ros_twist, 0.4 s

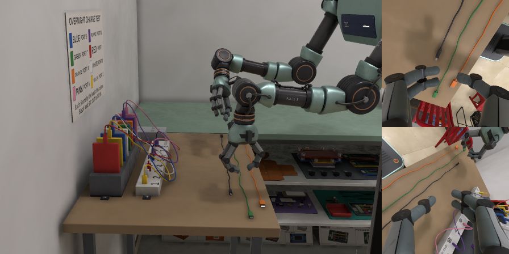R 535 -117 1032, 8 68 -73, 59 56 58, 29, tips 0 -27 146, 12 19 147, -12 19 147. L 528 200 938, 1 -1 -100, -97 -25 -1, 28, tips 0 28 130, 12 -17 131, -12 -18 130. Base. Camera 782 1339 1398, -9 -96 -27, -100 9 1

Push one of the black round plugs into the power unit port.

right_twist: {linear: {x: 0.059, y: 0.005, z: 0.023}, angular: {x: 0.08, y: 0.02, z: 0.04}}
right_gripper: {position: 0.019}
right_thumb: {thumb_x: 0.000, thumb_y: 0.008, thumb_z: -0.002}
right_index: {index_x: 0.000, index_y: -0.007, index_z: -0.004}
right_middle: {middle_x: 0.000, middle_y: -0.008, middle_z: -0.004}
left_twist: {linear: {x: 0.034, y: -0.017, z: -0.044}, angular: {x: 0.02, y: 0.02, z: -0.05}}
left_gripper: {position: 0.018}
left_thumb: {thumb_x: 0.000, thumb_y: -0.016, thumb_z: 0.000}
left_index: {index_x: 0.000, index_y: 0.000, index_z: 0.000}
left_middle: {middle_x: 0.000, middle_y: 0.000, middle_z: 0.000}
cmd_vel: {linear: {x: 0.000, y: 0.000}, angular: {z: 0.000}}
